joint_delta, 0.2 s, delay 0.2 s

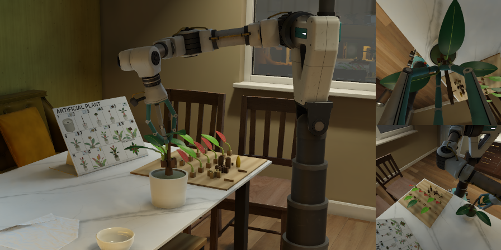R joints 82 24 -91 78 -90 98 -30, 497 -56 241, -23 -12 -97, -7 -99 14, 3, tips 0 -7 199, 8 4 199, -7 4 199. Torso joints 467. Base. Camera 656 1736 698, -13 -97 -22, -99 13 1

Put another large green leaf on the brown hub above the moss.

R475520489536485477513497t501510496i486490494m511495496 B500500500
